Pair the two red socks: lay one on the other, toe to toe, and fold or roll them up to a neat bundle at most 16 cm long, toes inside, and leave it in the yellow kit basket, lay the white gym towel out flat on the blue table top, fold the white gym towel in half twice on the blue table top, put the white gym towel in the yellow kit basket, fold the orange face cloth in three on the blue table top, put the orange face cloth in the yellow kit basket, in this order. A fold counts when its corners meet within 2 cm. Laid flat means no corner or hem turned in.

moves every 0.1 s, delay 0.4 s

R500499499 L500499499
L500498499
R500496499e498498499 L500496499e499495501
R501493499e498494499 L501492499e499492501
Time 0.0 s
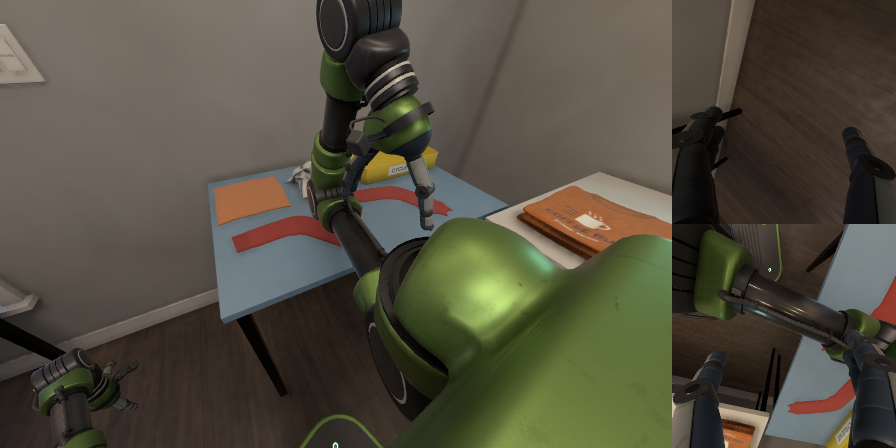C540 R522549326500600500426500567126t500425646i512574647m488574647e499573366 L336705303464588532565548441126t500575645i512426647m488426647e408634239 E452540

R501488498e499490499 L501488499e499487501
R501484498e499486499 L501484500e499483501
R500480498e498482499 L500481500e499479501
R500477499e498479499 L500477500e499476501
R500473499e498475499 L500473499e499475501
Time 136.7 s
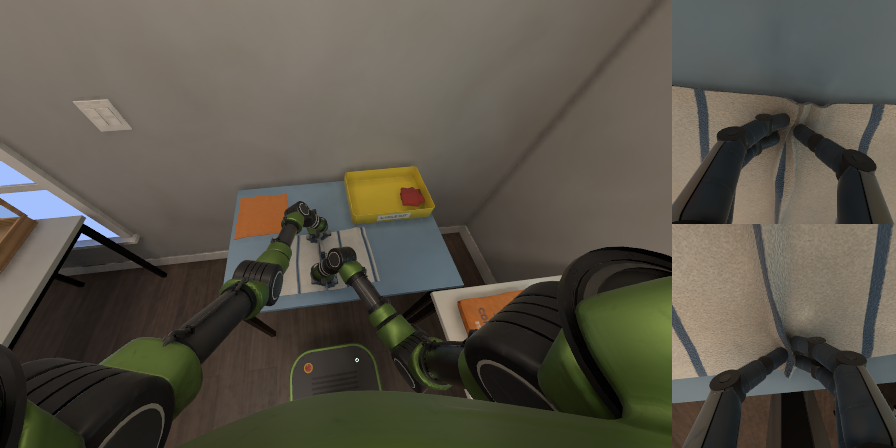C556 R490723329502600500599498510003t500496642i512515646m488517645e552655257 L482723382496600506599503512007t500518643i512498645m488490644e455633298 E492556

Lt500492498i500509497
hold
hold
Li500510496m500502500
hold
L500502497
L500502497499501500500t500491497m500502499
L500501497
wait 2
Li500510496
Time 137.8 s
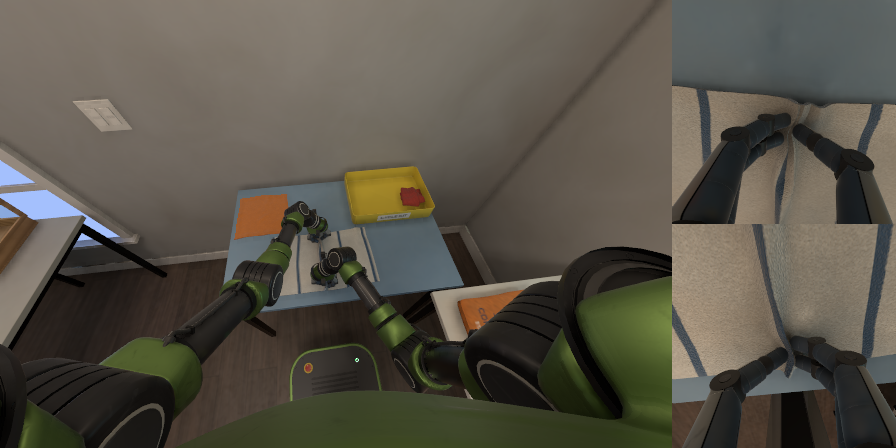C556 R490723329502600500599498510003t500496642i512515646m488517645e552655257 L482723382496600506599503512004t500518643i512499646m488494644e454633298 E492556

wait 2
R503486503500499500500 L500487502499498500500
R507471508500498501500 L501472506498497499500
R510455514500498501500 L502455512498495499500
R512447517500497501500 L502446514497495498500i500510495m500502499
R513443520500497500500 L502442517497494498500
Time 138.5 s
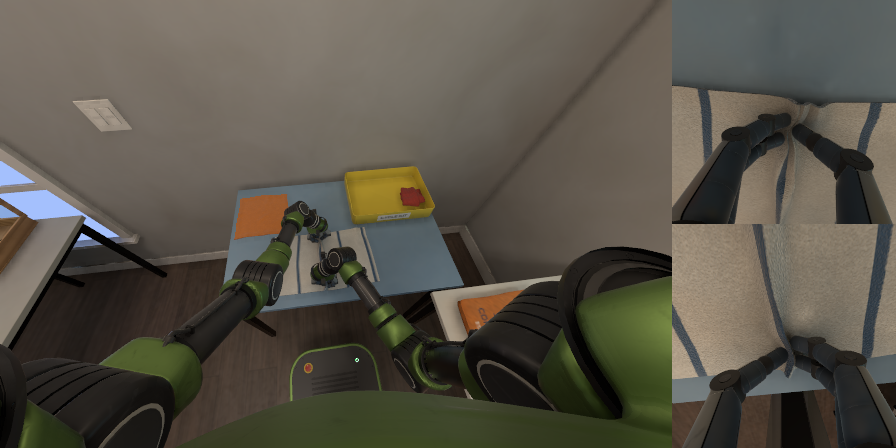C556 R491722329502600500599498510003t500496642i512515646m488517645e552655257 L482722382496600505599503512003t500517643i512500646m488494643e454633298 E492556

R515443523500497500500 L501443518497493498500
R518447528504495500500 L501447521498490499500m500502500
R521452533507494500500 L501451523499487499500
R524458537511492500500 L502456525499484499500
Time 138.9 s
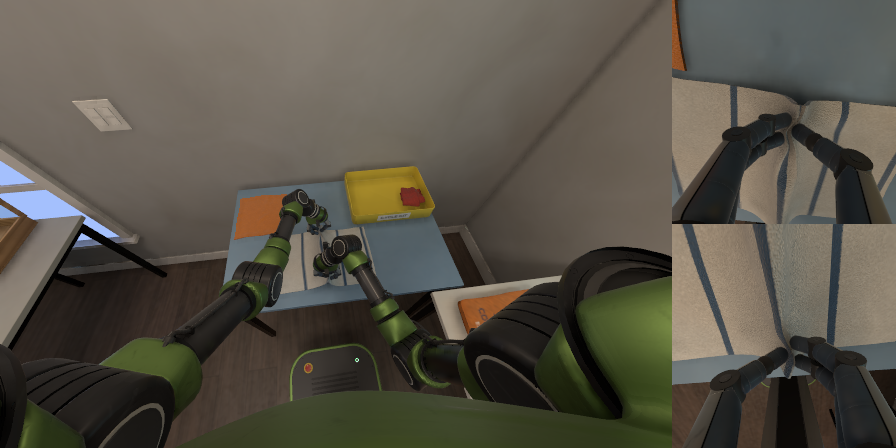C556 R494705334500600500599500514003t500496642i512515646m488517645e551654259 L483705386498600502598501517003t500517643i512500646m488495643e454632298 E492556

R526461540512492499500 L502460527500482500500
R528464542513491499500i500491497 L502463528500482500500t500491497
R528464543513491499500 L501465528500482500500
R528465543513491500500 L501465528500482500500
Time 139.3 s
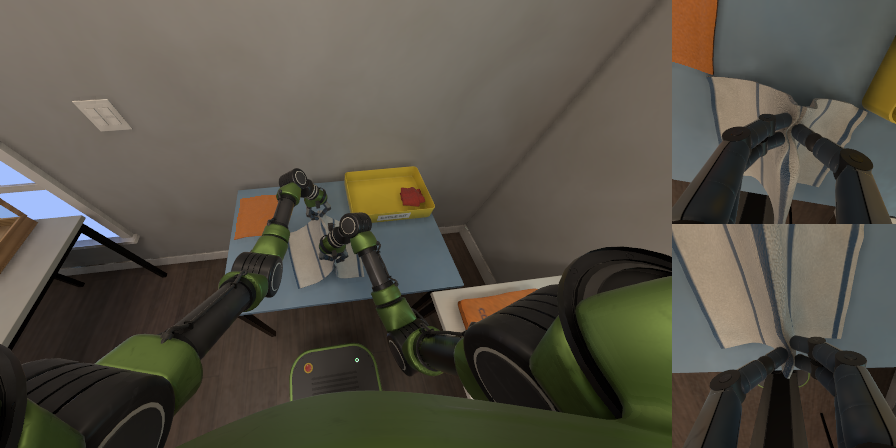C556 R501688345499600507598499520003t500496642i512515646m488517645e549654266 L483688394500600500595500531002t500517643i512500646m488495644e455628303 E492556

R527465543513492500500 L501464527501482500500m500502499
R528466543513492499500t500506497 L501464527501482500500
R527466542513492499500 L501464527501482500500
R525469538512492499500 L501468524500484500500
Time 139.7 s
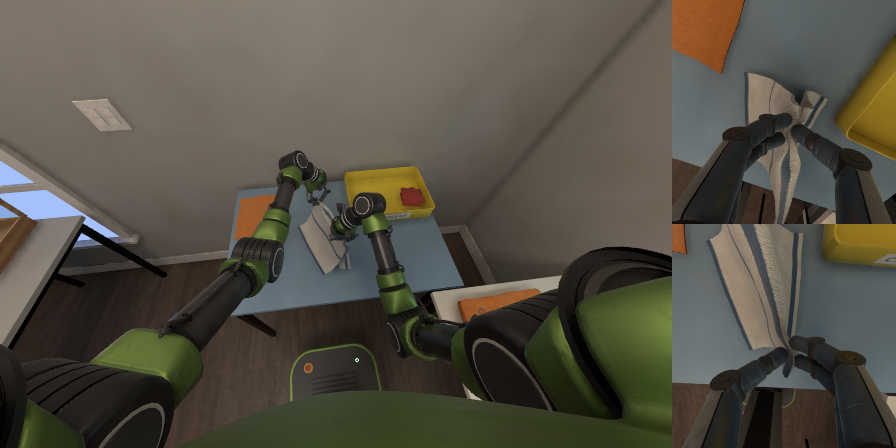C556 R510677358498598520596496529003t500496642i512514646m488517645e549652272 L484678403500600499587501549001t500516643i512500646m488495644e456622308 E492556

R521473532511494500500 L501473520501486500500
R513483520507496500500 L500482512501491500500
R506491509
L499496500
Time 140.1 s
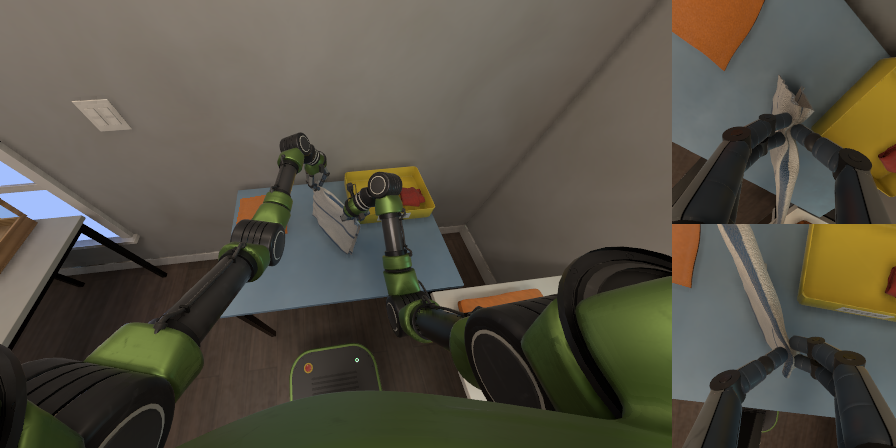C556 R519666374496594535592490537003t500496642i512514646m488517645e550650282 L484666413500600500575500566001t500516643i512500646m488495644e457613314 E492556

hold
hold
hold
hold
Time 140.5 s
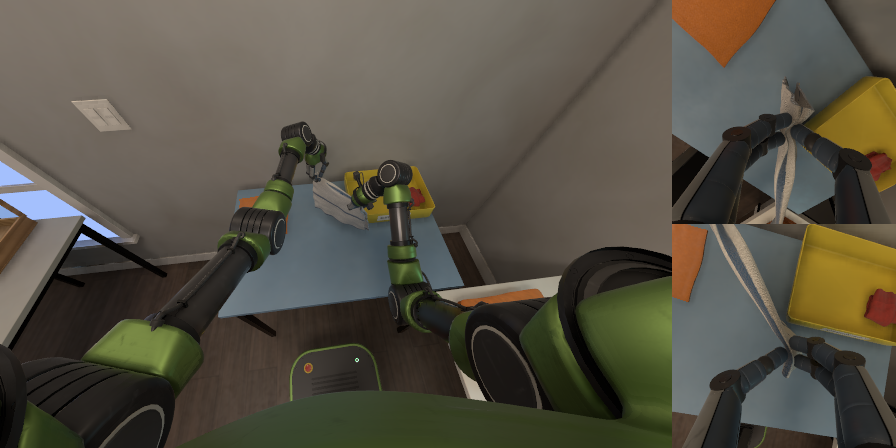C556 R524660381494591541591488540002t500496642i512514646m488517645e551647288 L485660417500600500568500573001t500516643i512500646m488495644e458606318 E492556

hold
L499499498
hold
R499500499
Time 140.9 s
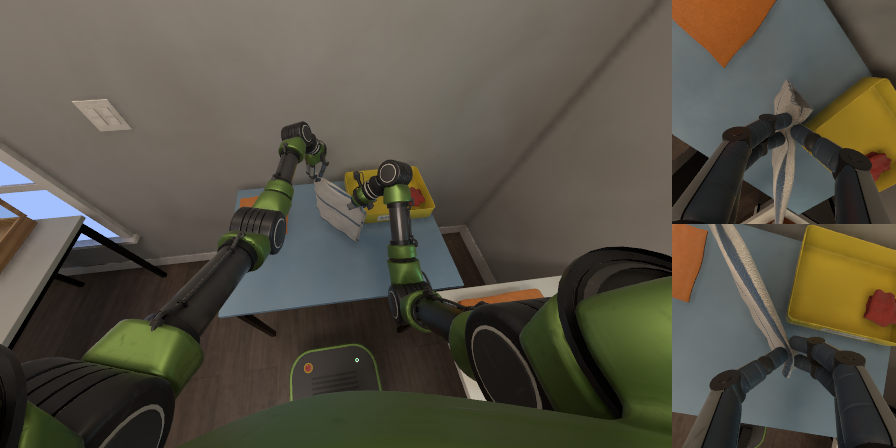C556 R524660381494591542591487540002t500496642i512514646m488517645e551647288 L485660417500600500568500573001t500516643i512500646m488495644e459606318 E492556

hold
L499499498
hold
hold
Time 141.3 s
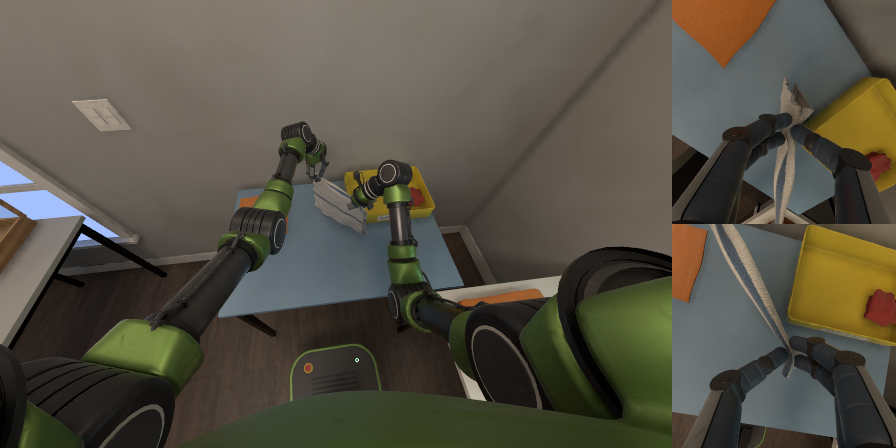C556 R524660381494591542591487540002t500496642i512514646m488517645e551647288 L485660417500600500568500573001t500516643i512500646m488495644e459606318 E492556

hold
hold
hold
R492505490497500499500 L491505489
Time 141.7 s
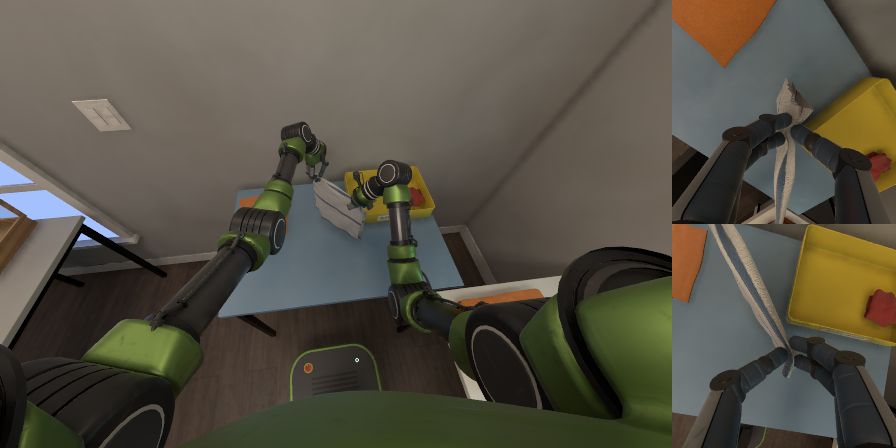C556 R524660381494591541591487540002t500496642i512514646m488517645e551647288 L484660417500600500568500573001t500516643i512500646m488495644e458606318 E492556

R484511481494500499500 L483511481
R476517473491500498500 L475517472
R473519470490500498500 L472519469500499500500
R472522468489501498500 L471522467
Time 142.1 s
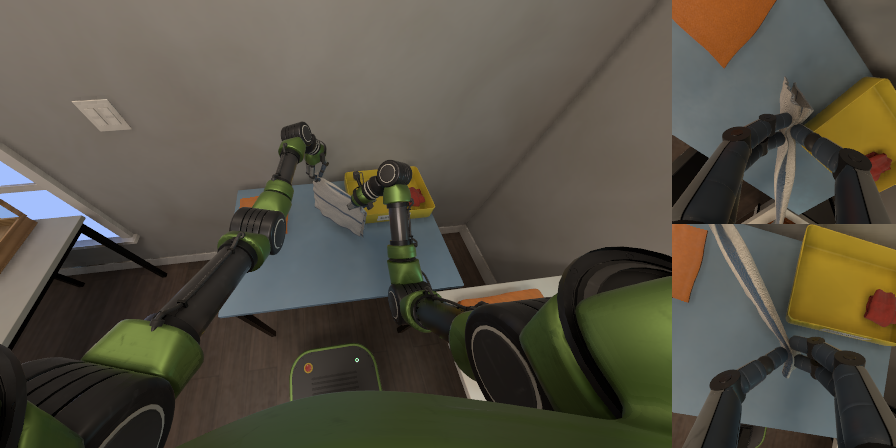C556 R524660381494591541591487540002t500496642i512514646m488517645e551647288 L484660417500600500568500573001t500516643i512500646m488495644e458606318 E492556

R471524468490501499500 L470525467
R471528468491500499500 L471528467499500500500
R471532467492500499500 L471531467
R471534467493500499500 L471533467
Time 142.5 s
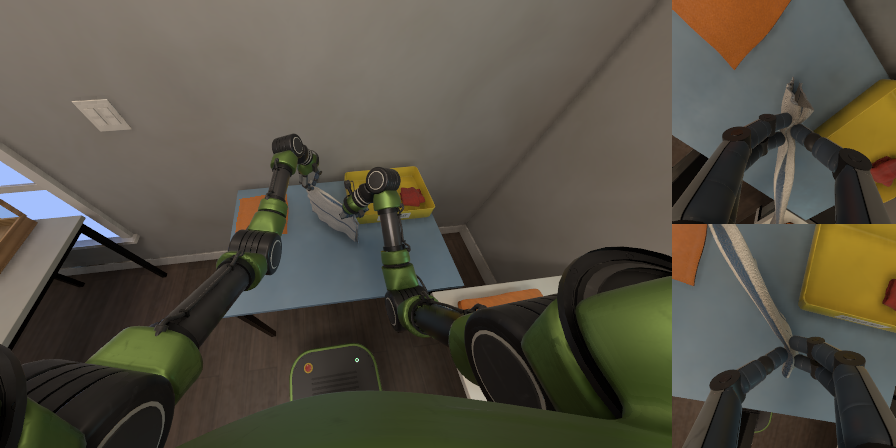C556 R515667371497595530590490541002t500496642i512514646m488517645e548649284 L475667407500600500567500574001t500516643i512500646m488495644e454622308 E492556

R471534467494500499500 L470534467
R471534468494500500500 L470535466
R472534468494500500500 L471535467
R472534468494500500500 L471535467
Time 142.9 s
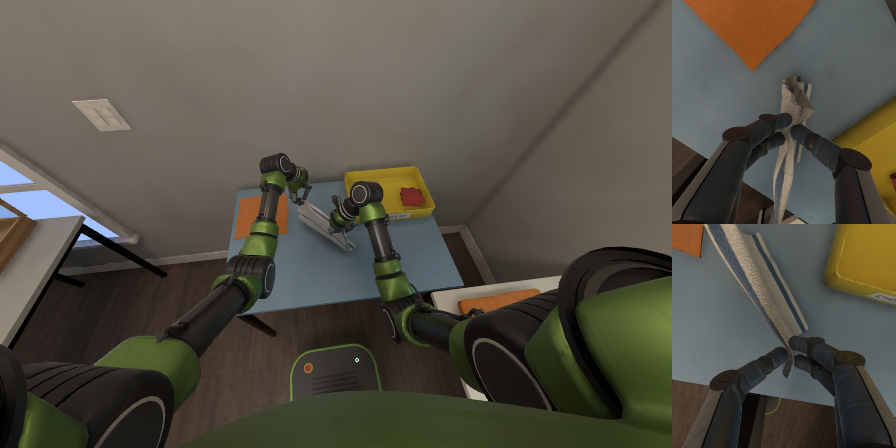C556 R505678360498598520591493542002t500495642i512514646m488517645e546651278 L465678396500600500567500574001t500516643i512500646m488495644e449633297 E492556

R472535467494500500500 L471534467
R471535468494500500500 L471534467
R471535467494500499500 L471534467
R471534468494500499500 L471534467
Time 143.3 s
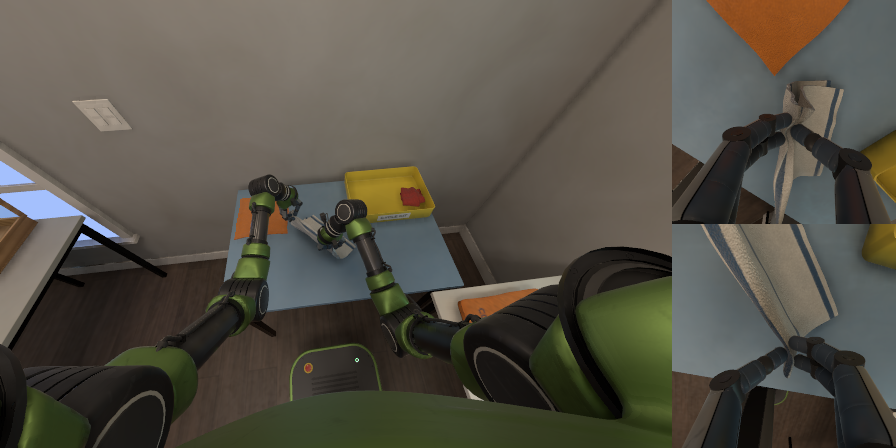C556 R495690350499599513591495542003t500495642i512513646m488517645e546652272 L455690386500600500567500574001t500516643i512500646m488495644e445641286 E492556

R472534468494500500500 L472534467
R474531470494500500500 L474531470
R477529473 L477528473
R480525477 L480525476
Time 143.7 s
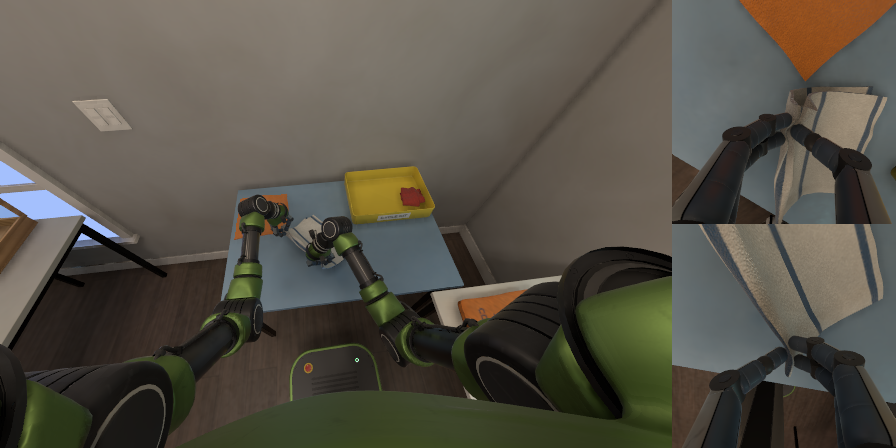C556 R486701340500600507590497542003t500495642i512513646m488517645e545653269 L446701376500600500568500574001t500516643i512500646m488495644e442646278 E492556

R482523479499500501500 L482523478
R484521481 L483521480
R486519482 L485519482
R491513488 L490512488
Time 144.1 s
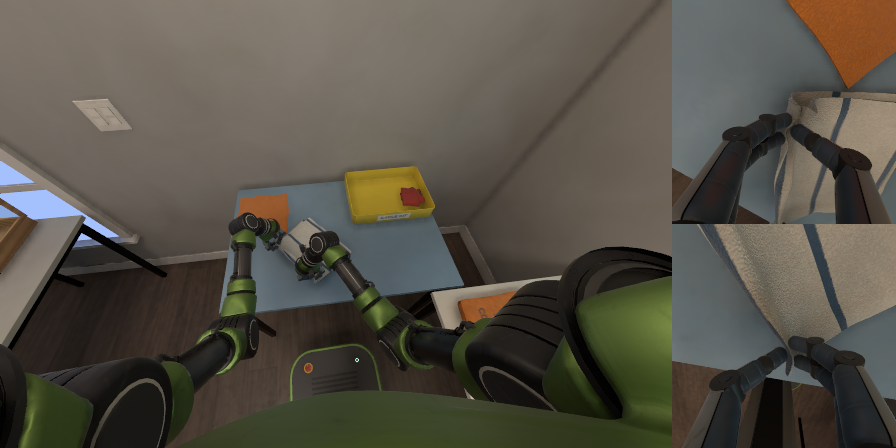C556 R476713329501600501591499543003t500495642i512513646m488517645e544653267 L436713365500600500568500574001t500516643i512500646m488495644e440650267 E492556

R495506493
L499501498
hold
Rt500507497
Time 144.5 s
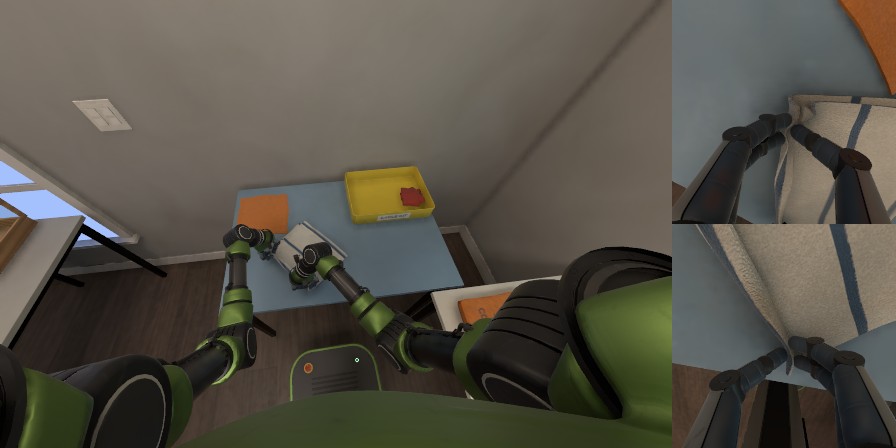C556 R471719324500600500590499543003t500495642i512513646m488517645e543653266 L431719360500600499567500574001t500516643i512500646m488495644e439651264 E492556

hold
hold
hold
R502499500 L501499500
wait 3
R498499497 L499499497t500492498i500509496
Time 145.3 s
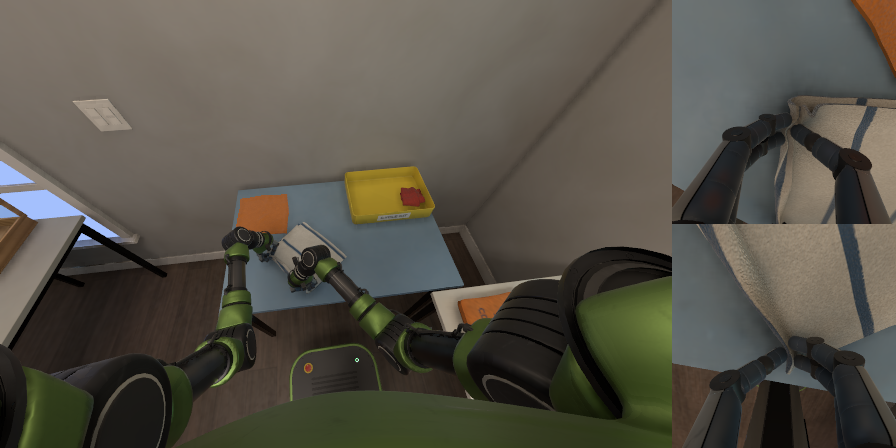C556 R470720323500600500591500543003t500495643i512513646m488517645e543653266 L430720359500600499567500574001t500516643i512500646m488495644e439651263 E492556

R496499494t500499500i500498499m500499500 L497498495t500498500i500500499m500495501
R495498492t500485502i500509500m500507501 L495498493t500508502i500483501m500484503
R495498492t500475503i500516501m500512502 L494497493t500514502i500474501m500477503
R495498492t500476502i500517501m500513501 L494498492t500515502i500476500m500480502
R494498493t500485501i500511501 L494498492i500481500
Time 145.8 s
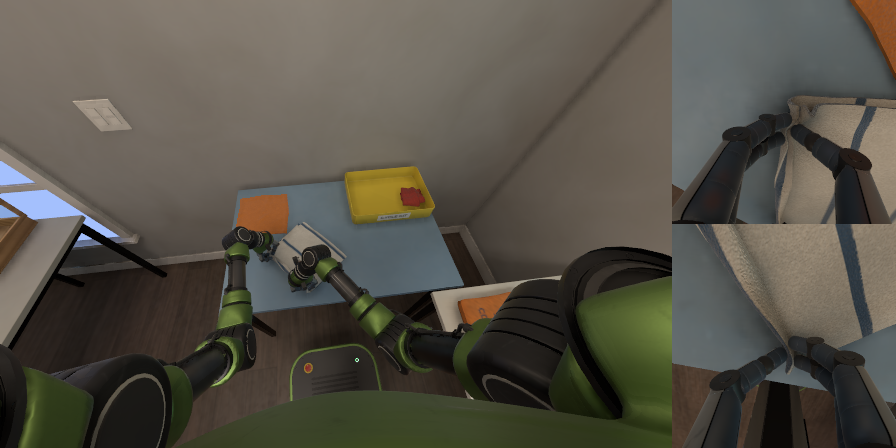C556 R470720323500600500591500543003t500495643i512513646m488517645e543653266 L431720359500600499567501574001t500516643i512500646m488495644e439651263 E492556

R494498493t500494500m500504500 L495498492t500504500m500494500
R494497493 L495497492i500495500
R494497492 L495497492
R495498492 L494497493
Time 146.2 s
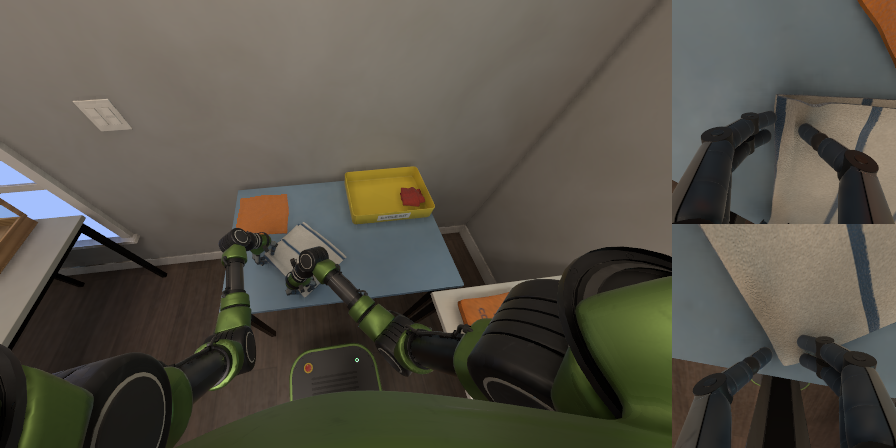C556 R468720321500600500591500543038t500472645i512527646m488528647e543653265 L428719357500600500567500574036t500529646i512477647m488474647e439652261 E492556

L496498495
R499499497
hold
hold
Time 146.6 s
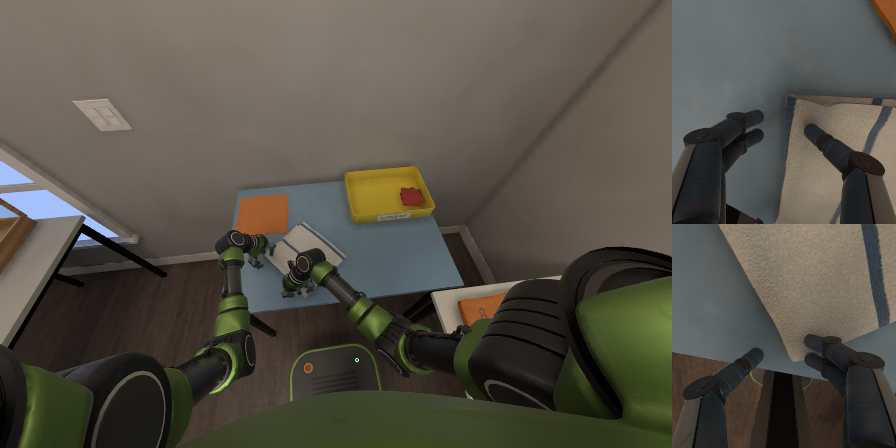C556 R466719318500600500591500542044t500469645i512530647m488530647e542653265 L426719354500600499567500574044t500531646i512470647m488470647e439652259 E492556

R500485499 L501485499
R500472499 L501472499
R500462499 L501462499
R501463499 L501463499
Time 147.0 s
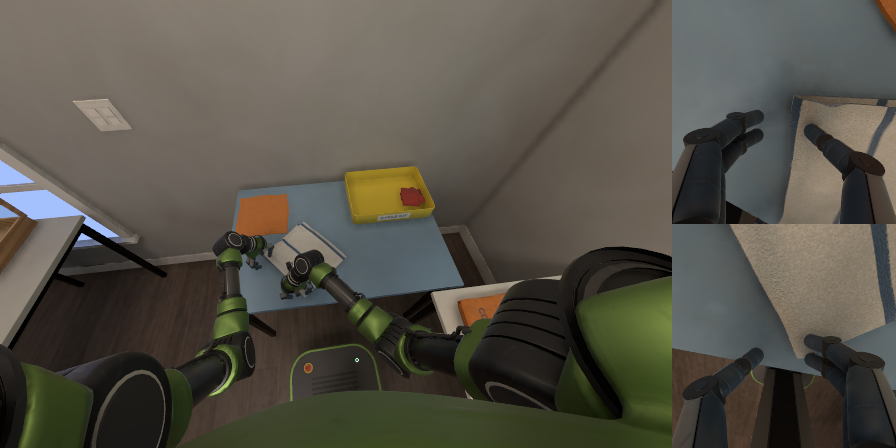C556 R465719318500600500591500543044t500469645i512530647m488530647e542653265 L425718353500600499567500574044t500531646i512470647m488470647e439652259 E492556

R501473500 L501473499
R501486500
hold
hold
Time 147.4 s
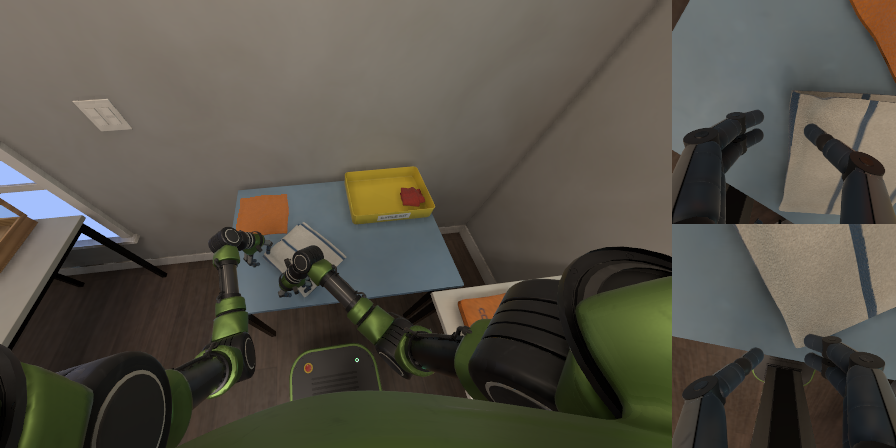C556 R465710317500600500590500543044t500469645i512530647m488530647e543653264 L425709353500600500567500574044t500531646i512470647m488470647e439652258 E492556

hold
hold
B503498500
B511492500
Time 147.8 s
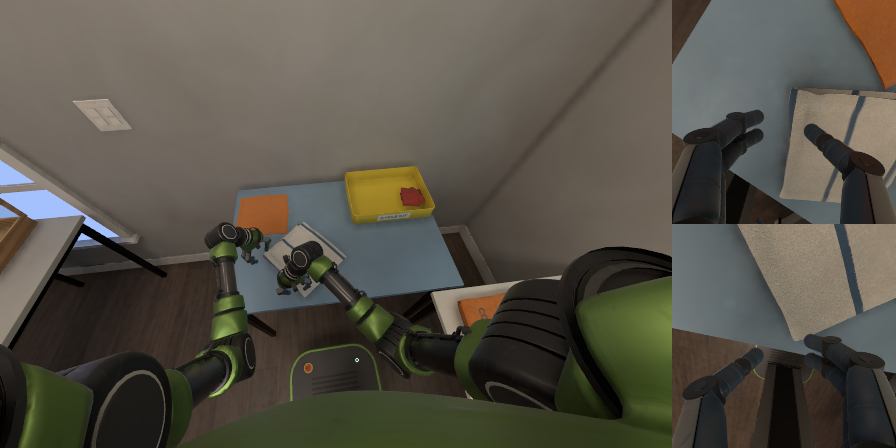C556 R465705318500600500591500542044t500469645i512530647m488530647e543653264 L425705353500600499567501574044t500531646i512470647m488470647e439652258 E492556

B523483500
B535475500
B544469500
B548465500
B548465500
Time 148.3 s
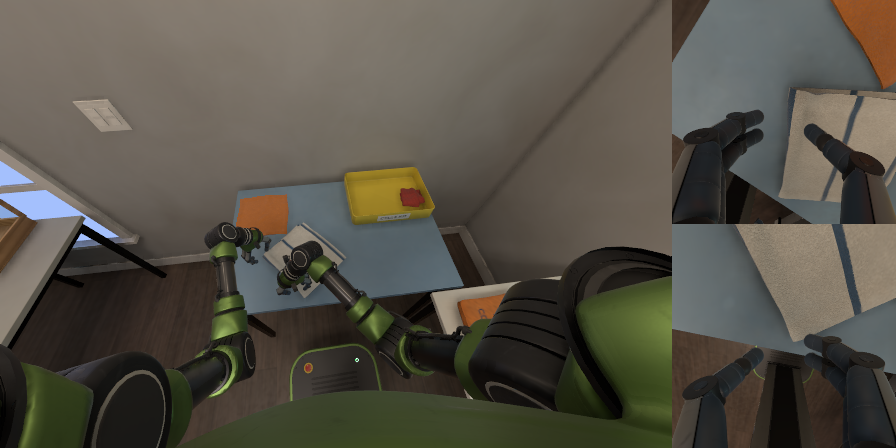C556 R466705318500600501591499543044t500469645i512530647m488530647e544653266 L426704354500600500567500574044t500531646i512470647m488470647e440652260 E492556

B545468500
B538473500
B528480500
B516489500
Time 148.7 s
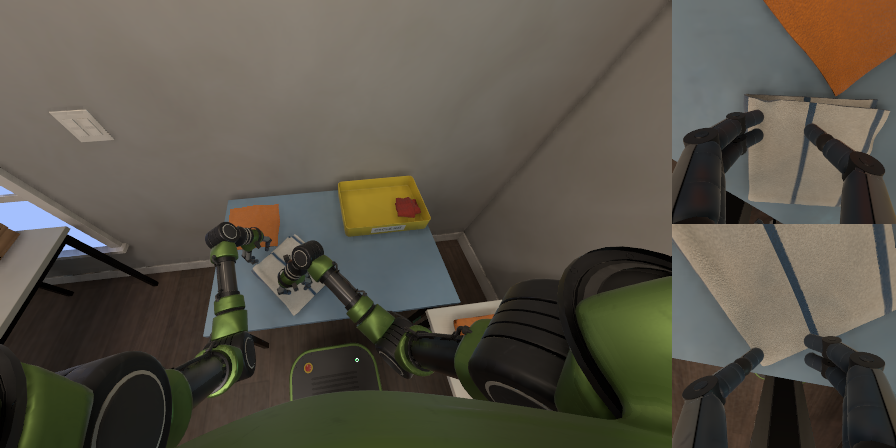C556 R466705318500600500591500542044t500469645i512530647m488530647e543653264 L426705354500600499567501574044t500531646i512470647m488470647e439652258 E492556

hold
hold
hold
hold
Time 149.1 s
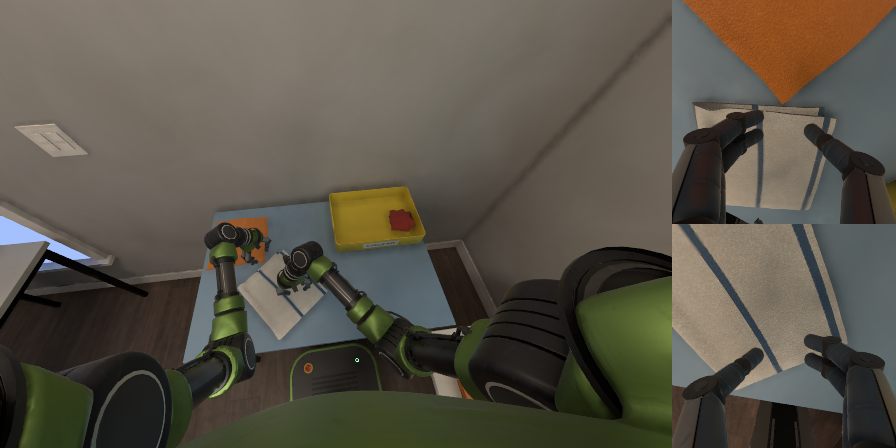C556 R465705316500600500591500543044t500469645i512530647m488530647e542653262 L425705352500600499567501574044t500531646i512470647m488470647e438652256 E492556

hold
hold
hold
hold
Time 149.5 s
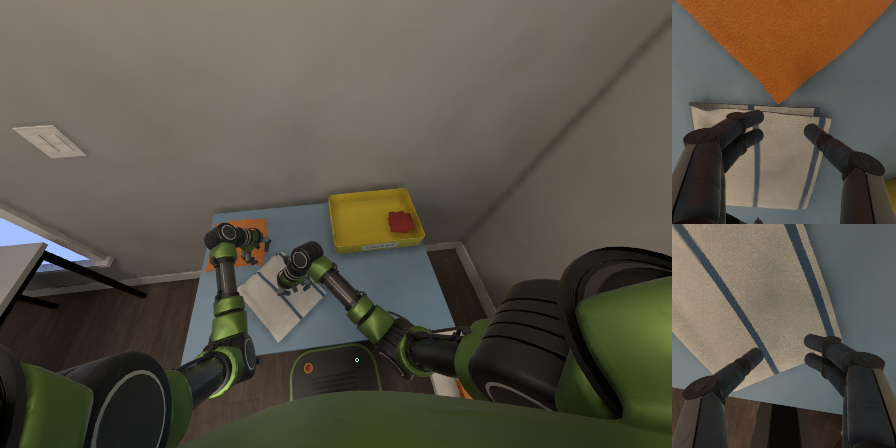C556 R465705317500600501590500543044t500469645i512530647m488530647e543653265 L426704353500600500567500574044t500531646i512470647m488470647e440653258 E492556

hold
hold
hold
hold
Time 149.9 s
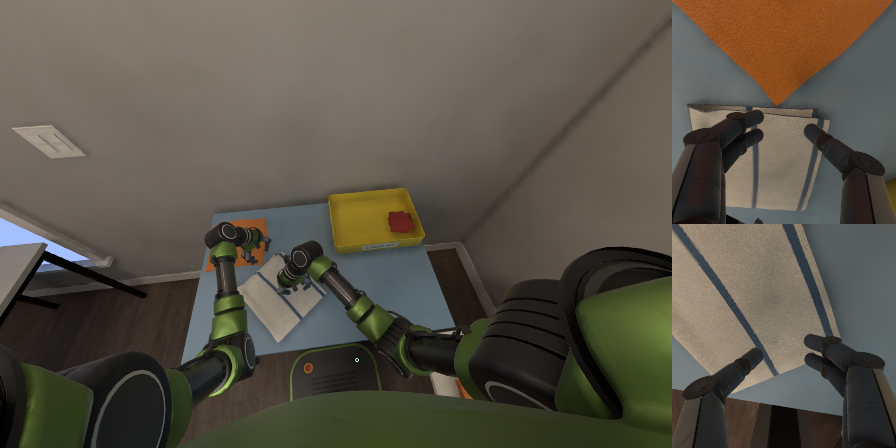C556 R465705317500600500591500542044t500469645i512530647m488530647e542653264 L425705353500600499567501574044t500531646i512470647m488470647e439652258 E492556

R494503513503499501500 L498502492501500499500
R486506527507497502500 L495505482502500498500
R476509543511495503500 L492508471503501497500
R470511553514494503500 L490510466504501497500
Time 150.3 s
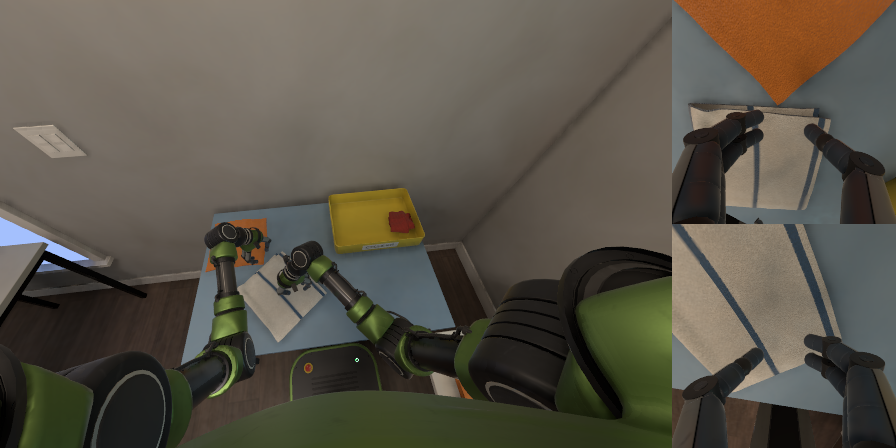C556 R465705318500600500591500543044t500469645i512530647m488530647e543653264 L425705353500600499567500574044t500531646i512470647m488470647e439652258 E492556

R467513560515493503500 L489512462505501496500
R467514562516493504500 L488512461505500496500
R467514563516493504500 L488512461505500496500
R468513561516493504500 L489512462505501496500
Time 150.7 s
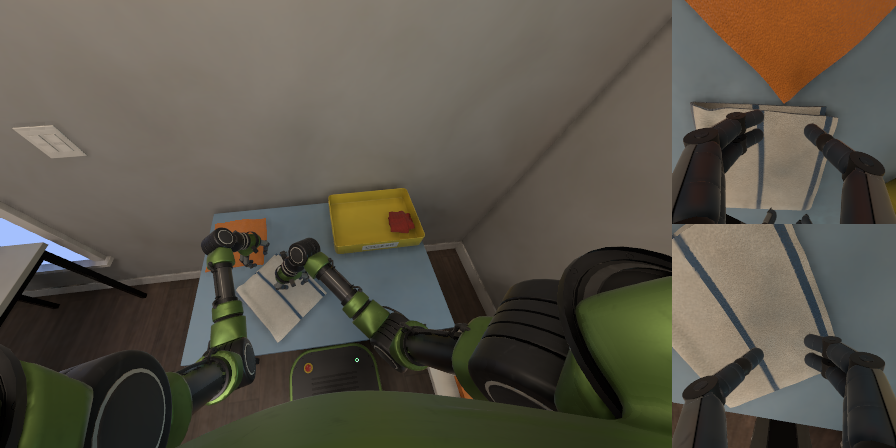C556 R461707325498600506589499545044t500469645i512530647m488530647e539652268 L424706349502600501568498574044t500531646i512470647m488470647e440653253 E492556

R472511554514494504500 L491510466504501497500
R478508543511495503500 L493508472503501497500
R487505527507497502500 L496505483
hold
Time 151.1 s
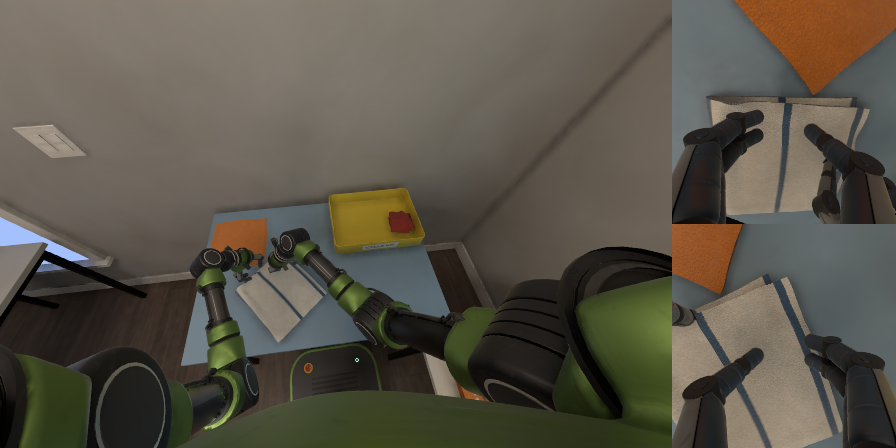C556 R450712347494597523585493552044t500469645i512530647m488530647e528646281 L420710336507600507568490573044t500531646i512470647m488470647e444655242 E492556

R499500503
R501499499501500501500
hold
R501499499
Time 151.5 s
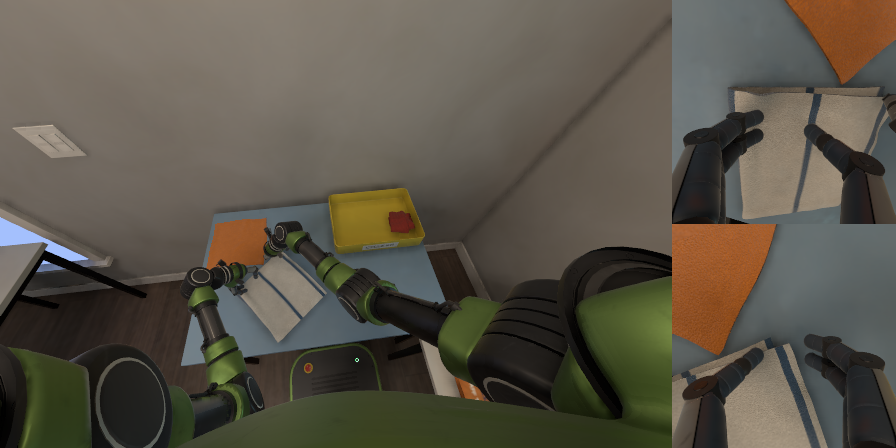C556 R441716364489593536582488556044t500469645i512530647m488530647e518637293 L417714326511599512568484572044t500531646i512470647m488470647e448655235 E492556

R501503500 L500503499
R501510501 L499510499
R502517501 L499517499
R502520501 L499521499
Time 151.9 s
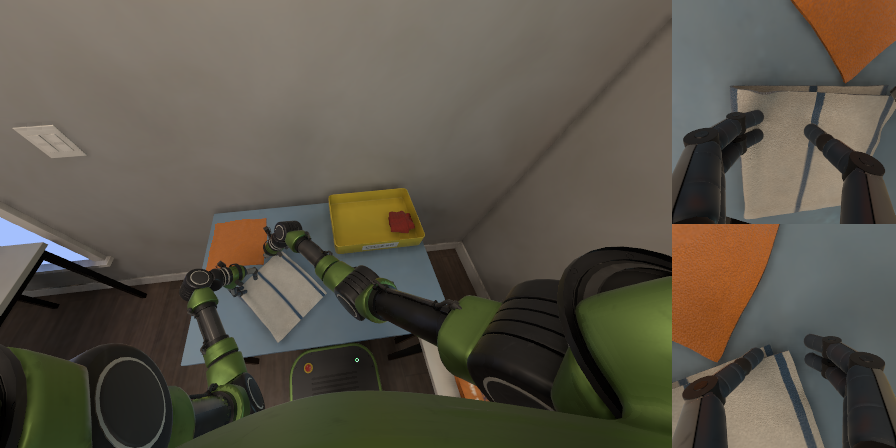C556 R441716364488592537582488556044t500469645i512530647m488530647e518637293 L417714326511599511568484571044t500531646i512470647m488470647e447655235 E492556

R502516501 L500518499
R501509500
hold
hold
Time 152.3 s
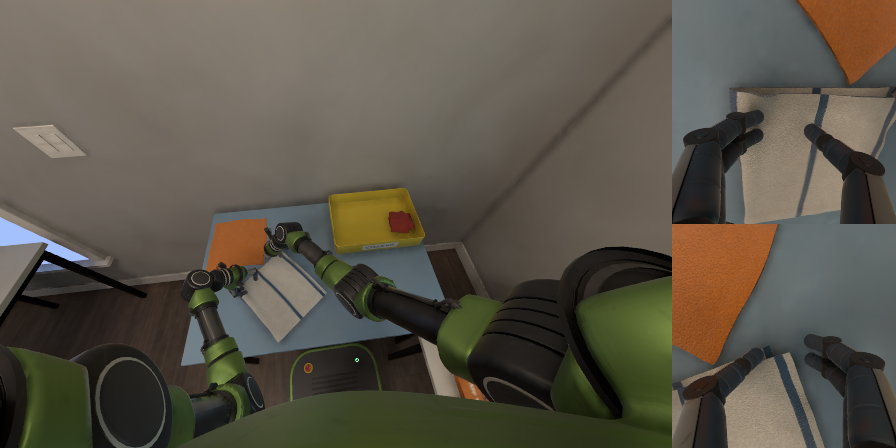C556 R441719365488592537582488556044t500469645i512530647m488530647e517636294 L416717326511599511568484571044t500531646i512470647m488470647e447655236 E492556

hold
L500502499
Rt500498501 L499501497
L497501495m500498501
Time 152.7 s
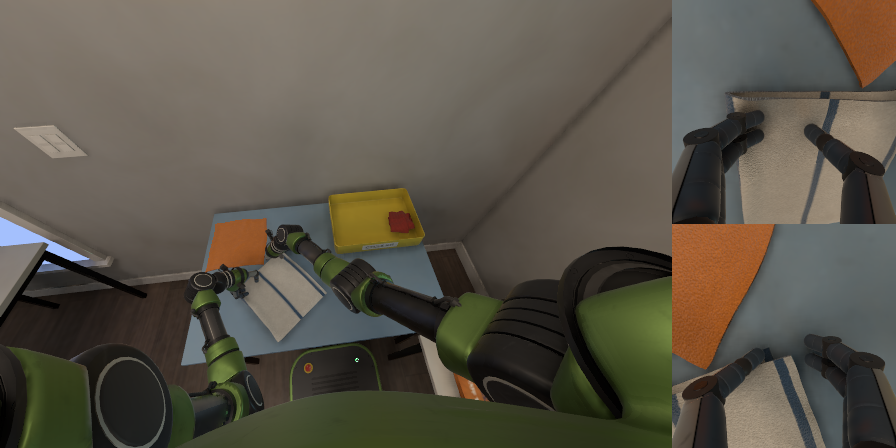C556 R440722366487592537582489556043t500470645i512530647m488530647e515634297 L416721326510599511568485571043t500531646i512471646m488471646e446655237 E492556

Rt500498502 L495500493
L493500491i500497501m500496501
Rt500498502 L492501489i500496501m500495501
L491501489i500495501m500494501
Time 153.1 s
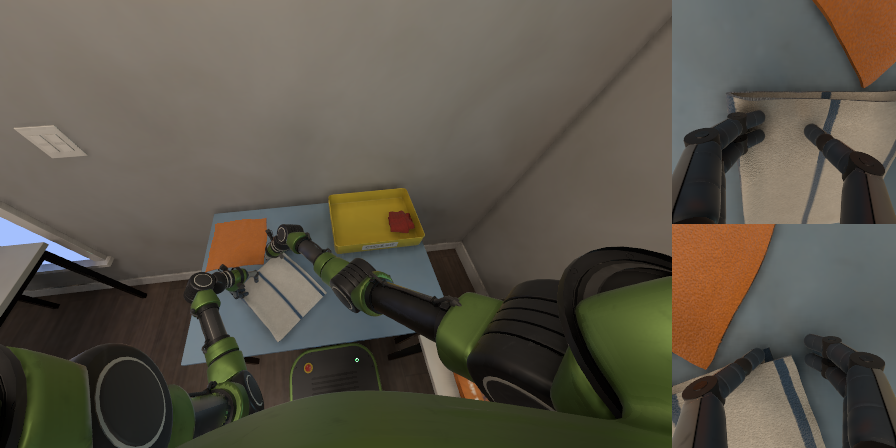C556 R440722366487592537582489556043t500470645i512530647m488530647e515633297 L415721326510599511568485571041t500531646i512472646m488473646e446655237 E492556

Rt500497501 L491501489i500494501
L492501490m500493501
L493501491i500493501
L495500494m500493501
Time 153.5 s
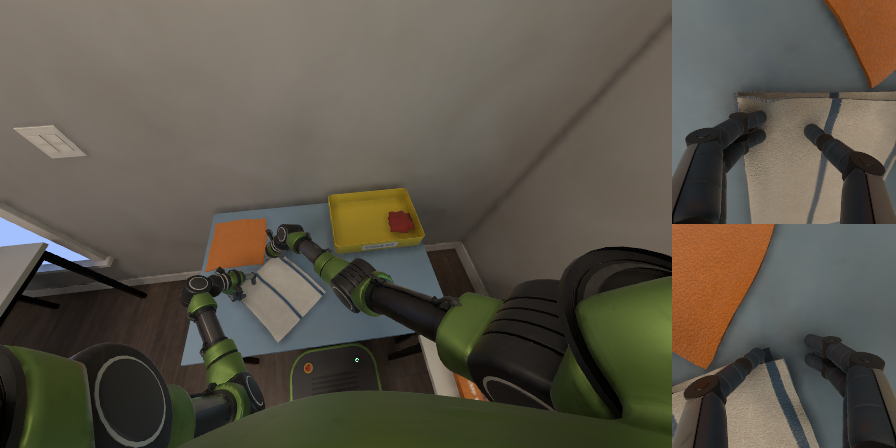C556 R440722366487592537582490556043t500470646i512530647m488530647e515634297 L413721323511599511568484571041t500531646i512473646m488473646e447655237 E492556

L497499495i500493501m500493501
L498495496m500493501
L498489497i500494501
L499481498
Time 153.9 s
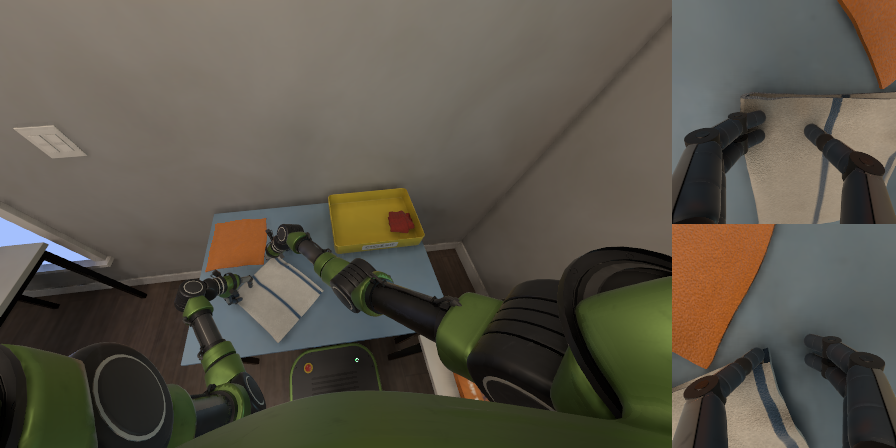C556 R440722366487592537582490556044t500469646i512530647m488530647e515634297 L410721320511599512568484571042t500531646i512472646m488472646e447655236 E492556

L500477499i500500501m500499500
Rt500496501 L501482499i500504500m500504500
L500490500
Lm500504499
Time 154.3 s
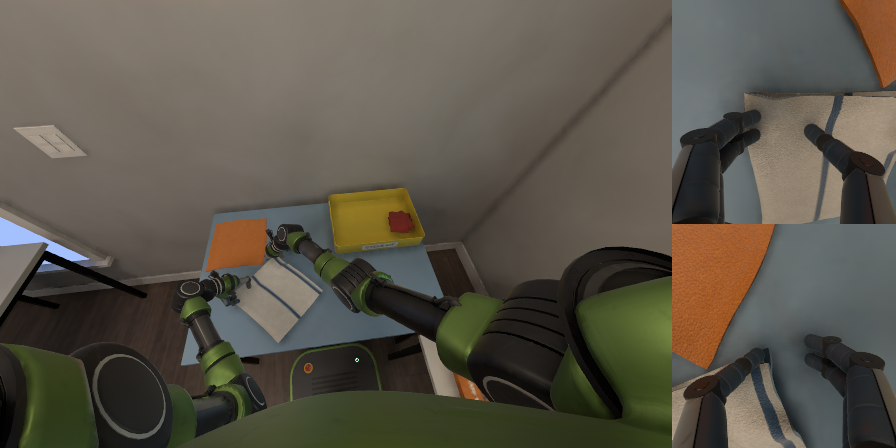C556 R440722366487592537582490556043t500470646i512530647m488530647e515634297 L409719319511599511568484571048t500531646i512466647m488466647e448655236 E492556

Li500502499
hold
hold
R502496500t500492500i500503500m500503500 L509496492498498502500t500503500i500497500m500497500
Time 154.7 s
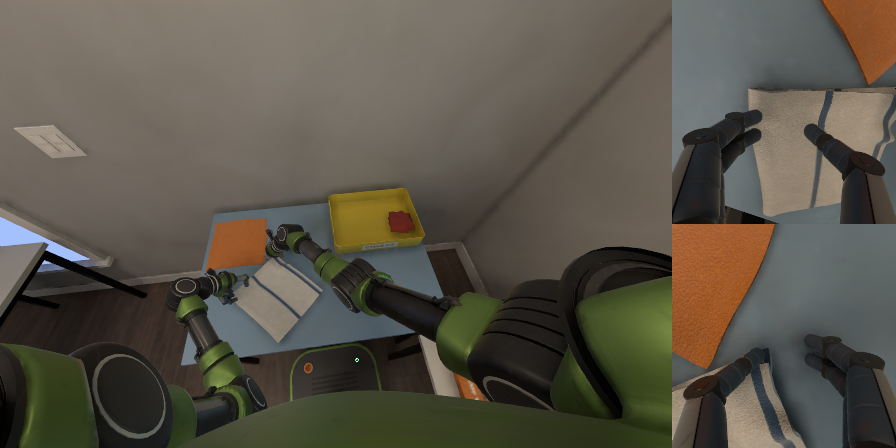C556 R440722366487592537582490556044t500469646i512530647m488530647e515634297 L409713319511599511568484571045t500531646i512469647m488469647e448655235 E492556

R503487499500502499500 L517493486496496504500
R508481496497509499500t500492500 L522491482495496504500
R513478490494518500500t500497500 L521491483494496504500
R520480485489528501500t500502500 L517492485494497503500
R524483482487534502500t500504500 L515493487494497503500
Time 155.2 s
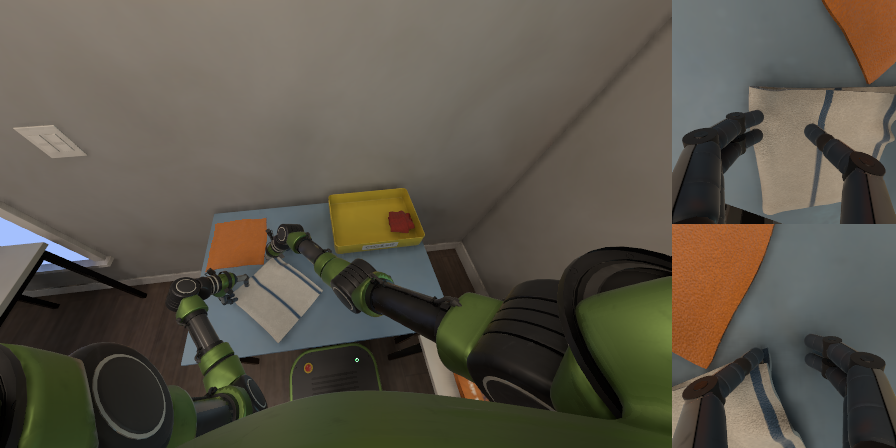C556 R441721366487592537582489556047t500467646i512531647m488531647e515634296 L411713318510599510567486573046t500532646i512469647m488469646e449655235 E492556

R527485481485537503500 L513494489494497502500
R528486480485538503500 L512495490494497502500
R528486480484538503500 L512495490494498502500
R527486480485537502500t500501500 L512495490494498502500
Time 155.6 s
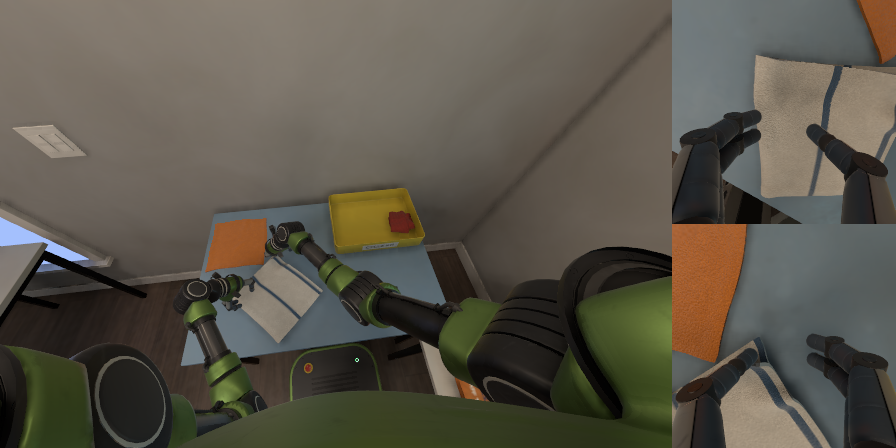C556 R445715362495595530593494537053t500463646i512533647m488533646e520639290 L417710312505600504565494576049t500534646i512467647m488467646e454654227 E492556

R523488483487533502500 L511496490494498502500
R519490486489526502500 L509496492
R512494491493516501500
L503499498499500500500
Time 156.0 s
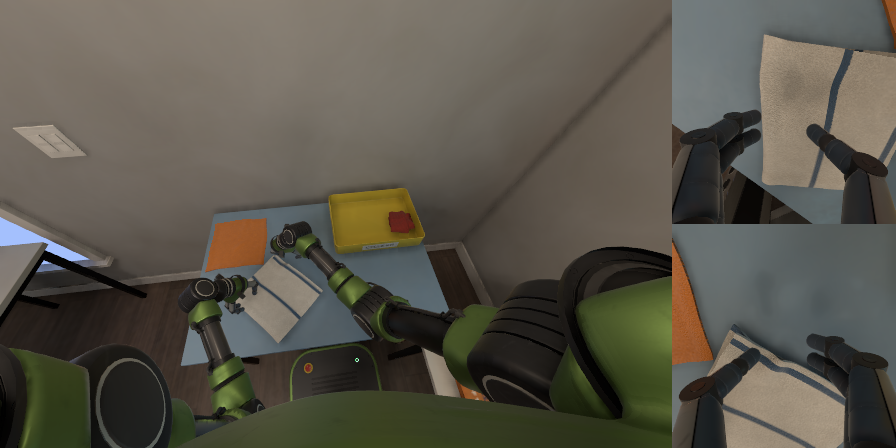C556 R455710355501599513600500493050t500465646i512533647m488533646e528645283 L421708308502600497562501578049t500534646i512467647m488467646e455653224 E492556

hold
hold
hold
hold
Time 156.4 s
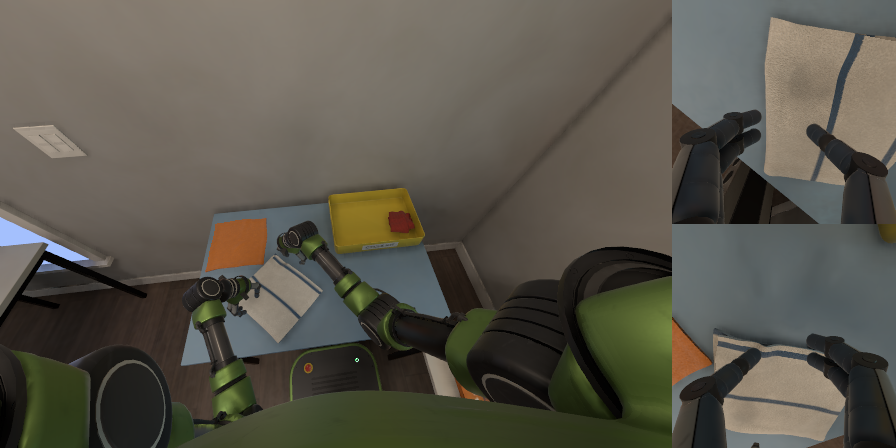C556 R460707351501600501594500465050t500466646i512533647m488533646e532648279 L423707306501600492561506579049t500534646i512467647m488467646e455653222 E492556

hold
hold
L501499499
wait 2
R500501496500501500500 L502501498501508502500
R499502493500502500500 L503502497501518503500
R498504488500503500500 L505503496502529505500
R497504486500504500500 L505504495503537506500
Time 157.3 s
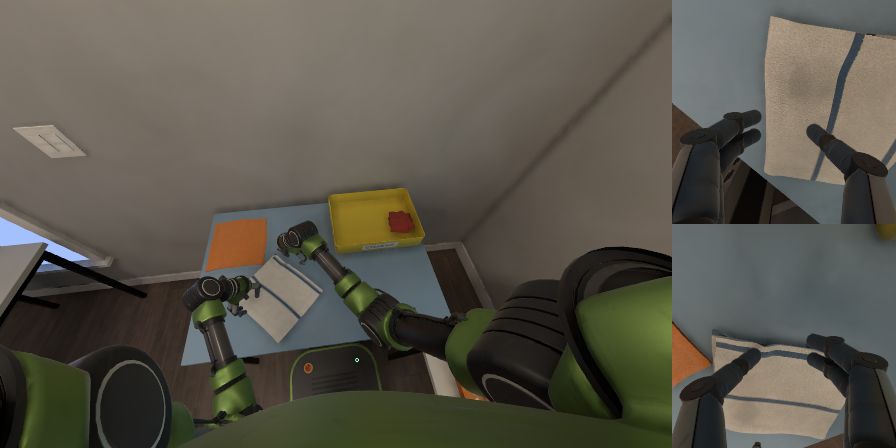C556 R460707351501600501594499465050t500466646i512533647m488533646e533648278 L423707306501600492561506579049t500534646i512467647m488467646e455653221 E492556

R497505484500505500500 L505505494504542507500
R497505484500505500500 L505505494504545508500
R497506483500505500500 L506505494504545508500
R496505483500505501500 L505506494504545508500
